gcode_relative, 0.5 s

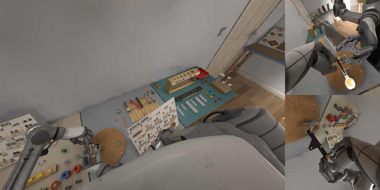R 335 208 226, 100 7 1, -6 90 -42, 24, tips 15 30 134, 26 71 135, 7 71 135, -11 43 71. L 381 229 215, -21 -2 -98, -8 100 0, 11, tips 16 -37 134, 24 -64 135, 7 -64 135, -11 -65 131. Base. Head -24 52. Camera 122 -28 851, 56 -25 -79, -41 -91 0

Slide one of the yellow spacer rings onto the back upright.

T1 G91 G1 X-30.6 Y-2.2 Z0.3 A0.0 B0.0 C0.0 S24.0
T2 G91 G1 X0.0 Y0.0 Z0.0 A0.0 B0.0 C0.0 S10.5
